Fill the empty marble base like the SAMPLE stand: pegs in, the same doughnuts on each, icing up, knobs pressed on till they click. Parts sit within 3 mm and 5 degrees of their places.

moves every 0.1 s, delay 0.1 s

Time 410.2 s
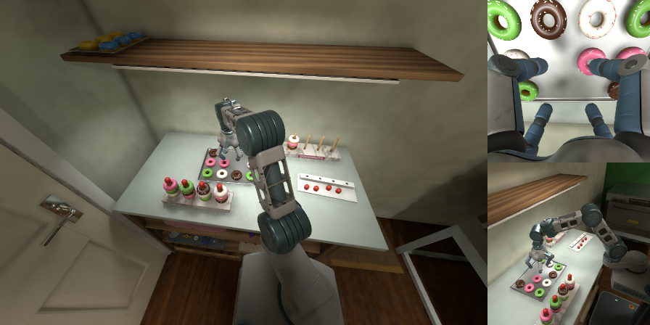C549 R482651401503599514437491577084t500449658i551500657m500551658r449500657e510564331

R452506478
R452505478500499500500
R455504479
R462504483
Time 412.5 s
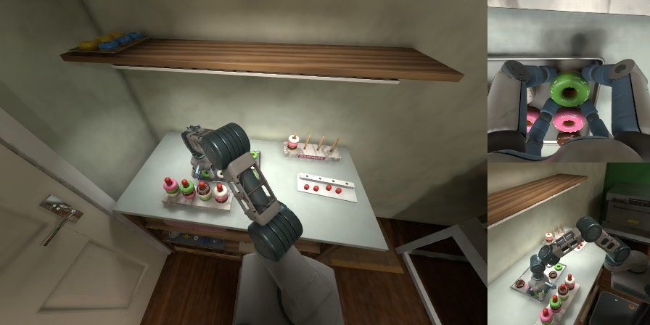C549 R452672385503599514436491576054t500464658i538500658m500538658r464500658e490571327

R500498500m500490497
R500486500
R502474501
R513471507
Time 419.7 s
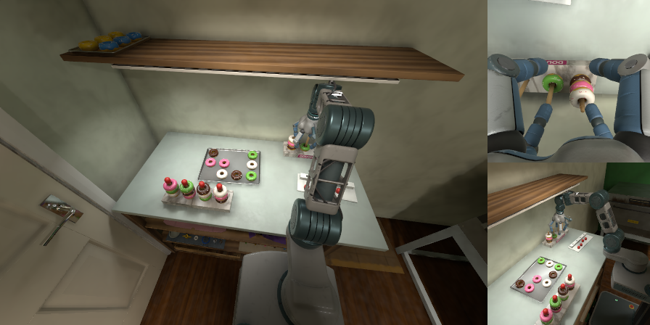C549 R574637409505599516439490578083t500449657i551500657m500551657r449500657e556558329

R449518491
R449517493
R449516494
R448515494499499500500
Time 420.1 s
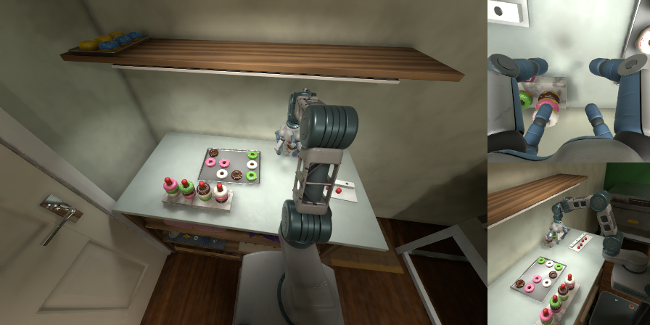C549 R552645404504599515438491578083t500449657i551500657m500551657r449500657e545556326

R447514493
R447512493
R448510492500499501500
R448509490
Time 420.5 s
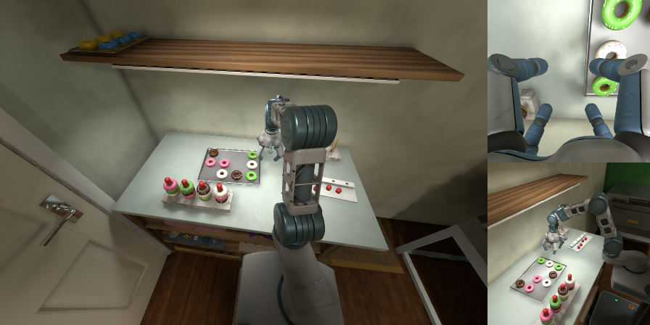C549 R530651401504599514437492578083t500449657i551500657m500551657r449500657e534556326

R447508489
R446506489500499500500
R447504488
R448503486
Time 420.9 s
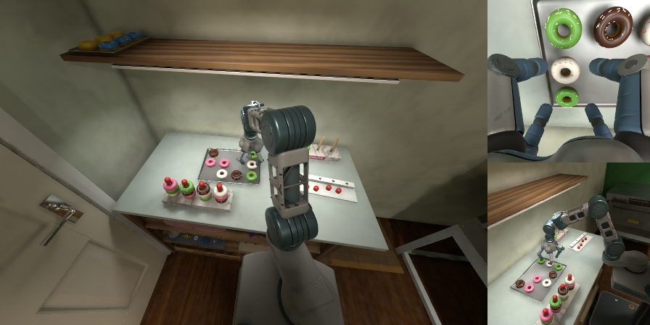C549 R507654396504599514437492577083t500449657i551500657m500551657r449500657e523557326

R448502485
R448500484500499501500
R451499483
R460499485500499500500
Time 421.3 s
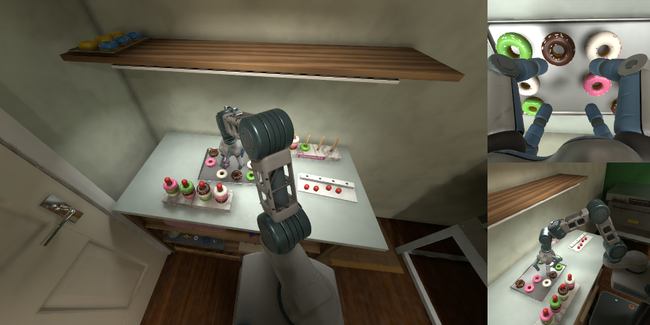C549 R485655390503599514436491576083t500449657i551500657m500551657r449500657e512559323

R471499489
R485500494
hold
hold
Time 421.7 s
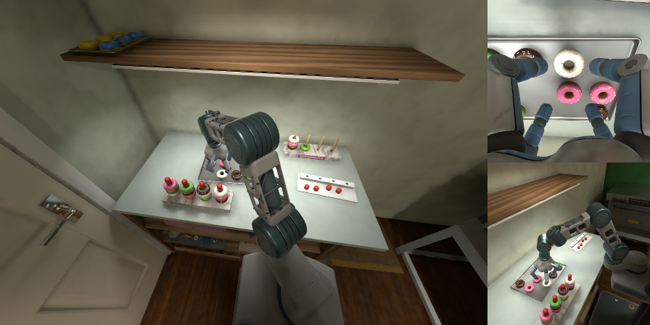C549 R472655385503599514436491576083t500449657i551500657m500551657r449500657e505560321

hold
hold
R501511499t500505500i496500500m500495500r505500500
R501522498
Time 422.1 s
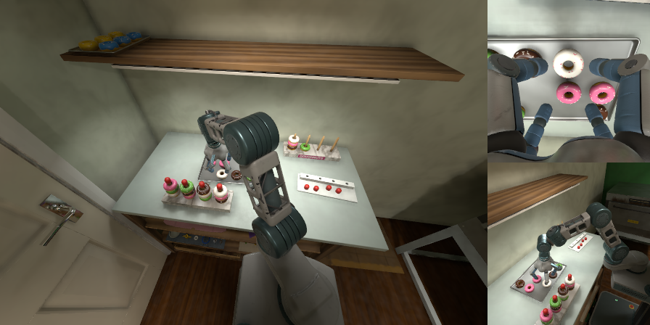C549 R472655385503599514435491576083t500449657i551500657m500551657r449500657e505560321

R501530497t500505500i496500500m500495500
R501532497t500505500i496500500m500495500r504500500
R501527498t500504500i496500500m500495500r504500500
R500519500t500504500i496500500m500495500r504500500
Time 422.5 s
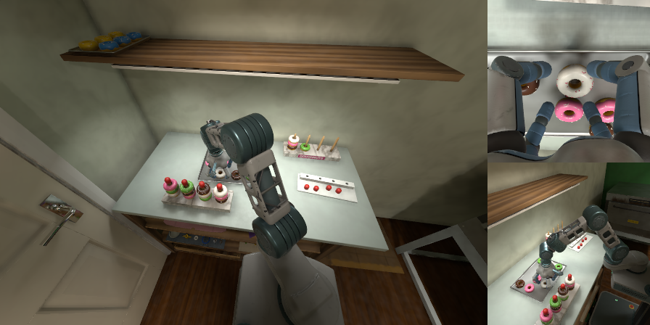C549 R472668384503599514435492576070t500456657i546500657m500545657r455500657e503562324

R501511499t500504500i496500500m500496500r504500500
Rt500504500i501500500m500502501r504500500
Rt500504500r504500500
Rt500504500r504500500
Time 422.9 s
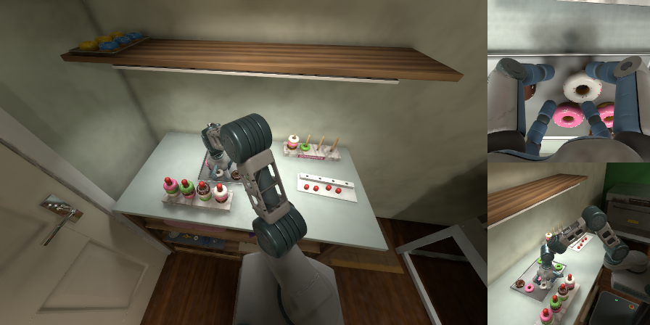C549 R471670384502599516436489576062t500461657i545500657m500542656r459500657e502563326

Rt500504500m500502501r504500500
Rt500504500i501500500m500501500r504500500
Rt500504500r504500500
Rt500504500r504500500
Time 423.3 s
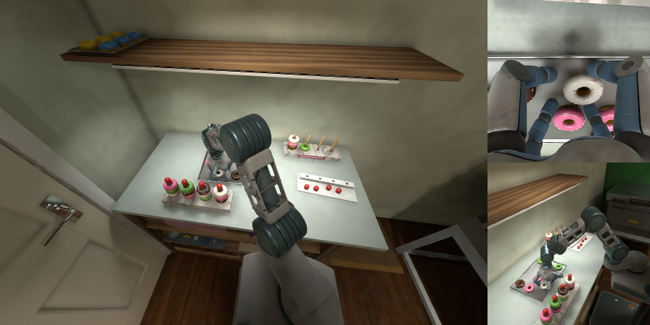C549 R472671384503599515436490576062t500466657i547500657m500547657r464500657e502564326

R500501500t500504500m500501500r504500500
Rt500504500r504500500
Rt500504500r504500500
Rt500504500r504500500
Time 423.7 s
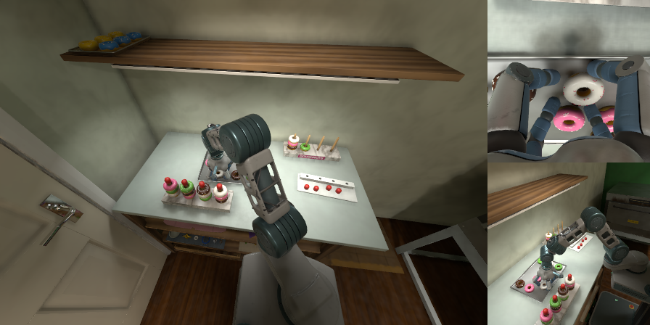C549 R472671384503599514436491576058t500471657i547500657m500548657r469500657e501564326

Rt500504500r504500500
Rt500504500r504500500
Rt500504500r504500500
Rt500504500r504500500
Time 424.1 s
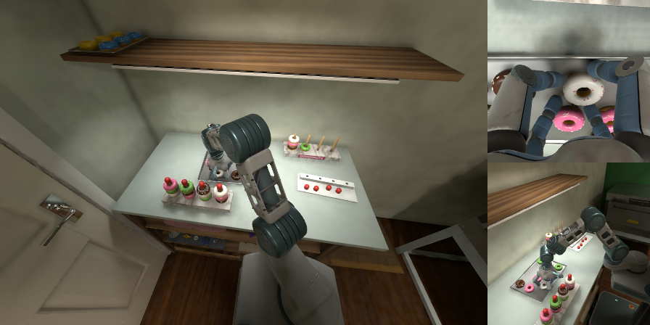C549 R472671384503599514435491576053t500475657i547500657m500548657r473500657e501564326

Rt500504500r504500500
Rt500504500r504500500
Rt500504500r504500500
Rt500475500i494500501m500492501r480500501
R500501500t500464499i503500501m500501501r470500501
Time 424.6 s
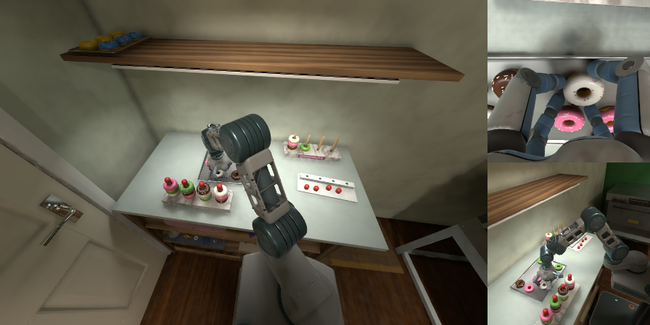C549 R472671384503599514435491576048t500481657i547500657m500548657r479500657e501564326

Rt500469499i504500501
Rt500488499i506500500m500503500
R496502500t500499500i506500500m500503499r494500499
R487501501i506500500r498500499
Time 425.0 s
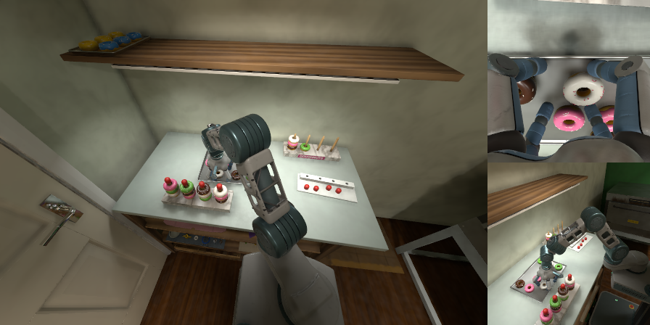C549 R472671384503599514435491576083t500447657i548500658m500549658r451500658e501564326

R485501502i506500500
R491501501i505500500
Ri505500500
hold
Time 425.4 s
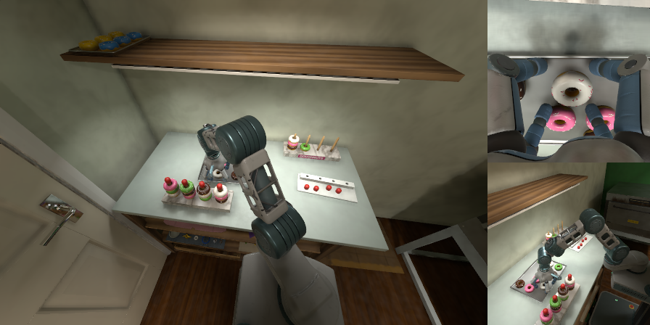C549 R468671384503599514435492576084t500448657i551500657m500551657r449500657e499565327

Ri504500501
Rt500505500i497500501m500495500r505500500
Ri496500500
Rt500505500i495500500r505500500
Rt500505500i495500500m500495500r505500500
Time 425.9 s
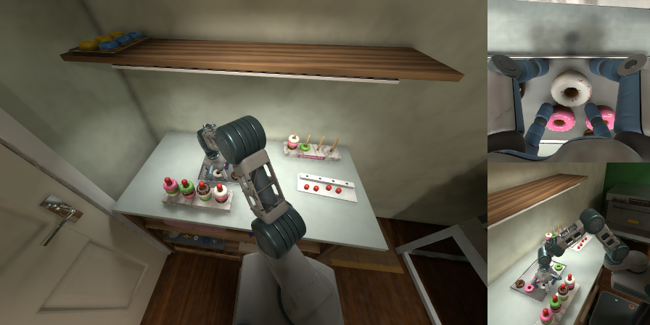C549 R467671384503599514435491576078t500452657i551500657m500548657r452500657e499565327

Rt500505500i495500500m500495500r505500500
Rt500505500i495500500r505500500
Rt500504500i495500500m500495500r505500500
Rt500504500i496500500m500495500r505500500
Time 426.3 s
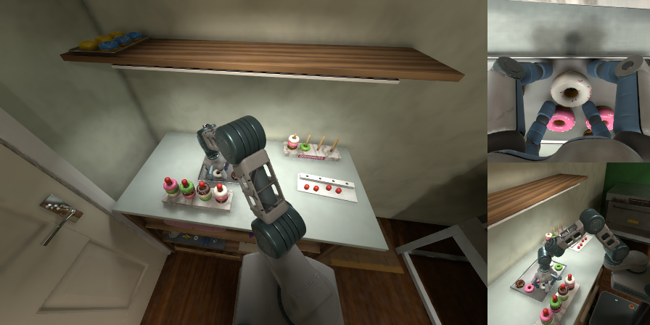C549 R467671384503599514435491576067t500458657i546500657m500543657r457500657e499565327

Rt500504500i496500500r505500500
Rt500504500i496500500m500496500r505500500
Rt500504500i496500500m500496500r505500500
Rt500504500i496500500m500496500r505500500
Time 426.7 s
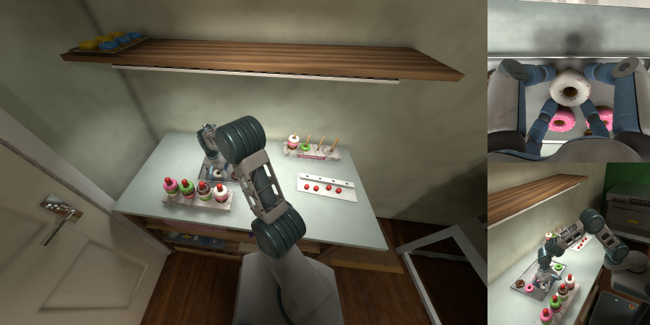C549 R468672384503599514435491576056t500463657i541500657m500538657r464500657e499565327

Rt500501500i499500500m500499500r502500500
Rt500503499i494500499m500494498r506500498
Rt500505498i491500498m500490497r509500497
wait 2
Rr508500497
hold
